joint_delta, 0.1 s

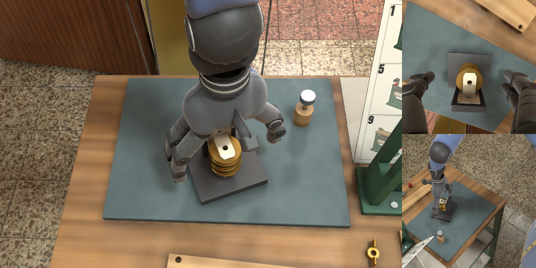R joints 122 33 -119 124 -67 17 -94, 626 -129 94, -1 0 -100, 2 -100 0, 141, tips 0 -82 177, 15 81 179, -15 81 179. Torso joints 610. Camera 907 -217 642, -50 9 -86, 29 95 -7

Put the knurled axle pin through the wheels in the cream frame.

R523506521526510465509485t500508499i500491499m500491499
